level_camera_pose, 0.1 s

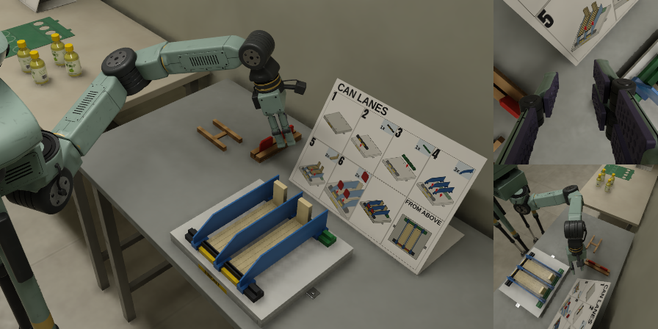R 104 811 1081, 31 95 -4, -12 0 -99, 34. Base. Camera 966, 0 64 77, 100 -1 0
R526703520531595496488500401034 B500500500

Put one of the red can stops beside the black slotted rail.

R527703528534594501504500400034
